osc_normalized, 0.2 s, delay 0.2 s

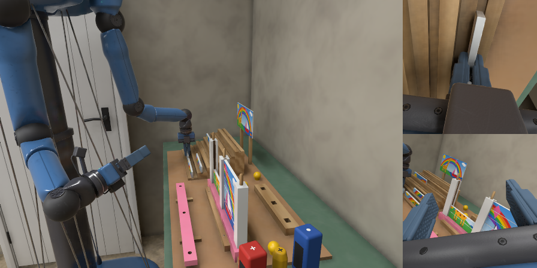R 383 -159 309, 32 93 19, 79 -37 49, 94. L 256 536 43, 1 0 -100, -89 -45 0, 8. Base. Camera 785 -752 581, -31 91 -29, 95 31 -3

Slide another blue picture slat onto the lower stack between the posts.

[0.000, 0.000, 0.000, 0.000, 0.000, 0.000, -1.00, 0.091, -0.060, 0.203, 0.000, 0.000, 0.000, 1.00, 0.000, 0.000, 0.000]
